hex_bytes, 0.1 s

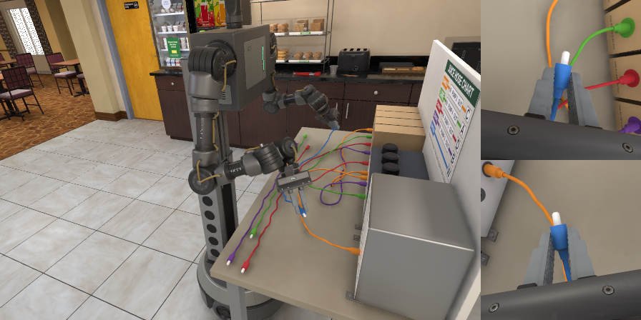R 163 598 744, 22 81 -54, -97 15 -17, 17. L 471 595 1418, 58 80 18, 66 -32 -68, 17. Base. Camera 715, -3 47 88, 100 7 0

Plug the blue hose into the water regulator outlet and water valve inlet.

8917D97EC8588367C5FFF75A8D377976780D846FFF800800800
